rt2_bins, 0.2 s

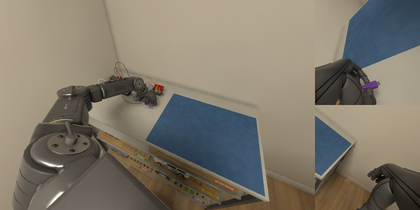R 344 -419 310, 0 0 -100, 100 1 0, 81, tips 13 -10 103, 18 89 104, 3 90 105, -11 90 102, -24 88 86. L 528 412 58, 2 19 -98, -62 77 14, 3, tips 14 -27 91, 15 -48 92, 6 -38 53, -9 -36 47, -18 -35 43. Base. Head 37 46. Camera 117 48 623, 56 42 -72, 60 -80 0

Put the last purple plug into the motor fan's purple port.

0 128 128 128 128 128 128 0 128 128 128 128 128 128 128 128 128 128 128 128 128 128 128 133 133 130 140 118 151 255 128 128 128 128 128 128 128 128 128 128 128 128 128 128 128 128 128 128 128 128
